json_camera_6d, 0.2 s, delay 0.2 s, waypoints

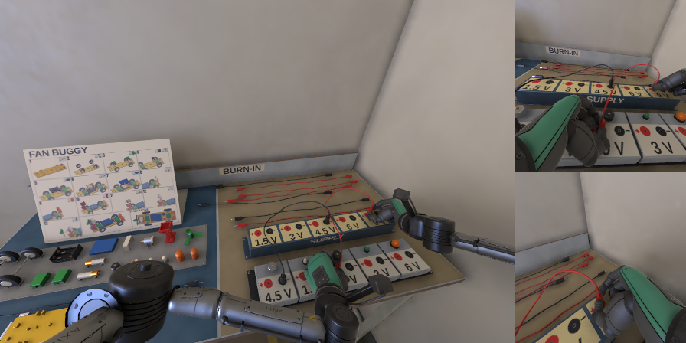R 379 138 625, -43 32 85, 70 -47 53, 1, tips 19 35 107, 19 57 108, 7 45 62, -10 43 55, -22 42 51. L 216 261 499, 61 38 69, 42 59 -69, 1, tips 20 -35 106, 19 -57 108, 6 -45 63, -10 -44 55, -23 -42 50. Base. Head 0 31. Camera 542, 0 -81 -59
{"right": {"position": [0.379, 0.138, 0.625], "rotation": [-0.568, -0.823, 0.020, 0.703, -0.472, 0.532], "gripper": 0.001, "thumb": [0.019, 0.035, 0.107], "index": [0.019, 0.057, 0.108], "middle": [0.007, 0.045, 0.062], "ring": [-0.010, 0.043, 0.055], "little": [-0.022, 0.042, 0.051]}, "left": {"position": [0.216, 0.261, 0.499], "rotation": [0.668, -0.717, -0.200, 0.422, 0.586, -0.692], "gripper": 0.001, "thumb": [0.020, -0.035, 0.106], "index": [0.019, -0.057, 0.108], "middle": [0.006, -0.045, 0.063], "ring": [-0.010, -0.044, 0.055], "little": [-0.023, -0.042, 0.050]}, "base": [0.000, 0.000, 0.000], "head": [0.001, 0.540]}

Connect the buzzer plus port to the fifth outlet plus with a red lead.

{"right": {"position": [0.379, 0.151, 0.634], "rotation": [-0.570, -0.821, 0.019, 0.702, -0.475, 0.530], "gripper": 0.000, "thumb": [0.021, 0.062, 0.088], "index": [0.024, 0.032, 0.088], "middle": [0.007, 0.045, 0.063], "ring": [-0.010, 0.043, 0.056], "little": [-0.022, 0.042, 0.051]}, "left": {"position": [0.216, 0.273, 0.508], "rotation": [0.674, -0.711, -0.201, 0.421, 0.594, -0.686], "gripper": 0.000, "thumb": [0.021, -0.061, 0.087], "index": [0.025, -0.032, 0.088], "middle": [0.006, -0.045, 0.062], "ring": [-0.011, -0.044, 0.055], "little": [-0.022, -0.042, 0.051]}, "base": [0.000, 0.000, 0.000], "head": [0.001, 0.540]}
